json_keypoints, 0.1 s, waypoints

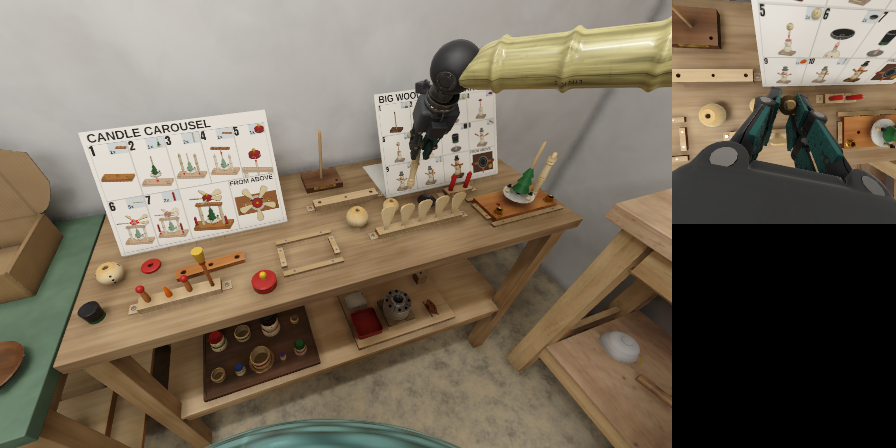R 819 -176 1025, 42 3 -91, 7 -100 0, 18. Base. Head 3 43. Camera 133 3 1391, 73 3 -68, 5 -100 0
{"arm": {"points": [768.5, -180.1, 1134.0, 817.6, -157.2, 1025.3, 820.2, -195.6, 1025.1]}, "base": [0.0, 0.0, 0.000], "head": [0.045, 0.747]}

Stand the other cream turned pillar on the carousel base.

{"arm": {"points": [769.7, -228.9, 1133.5, 820.3, -219.3, 1024.6, 820.1, -239.3, 1024.7]}}
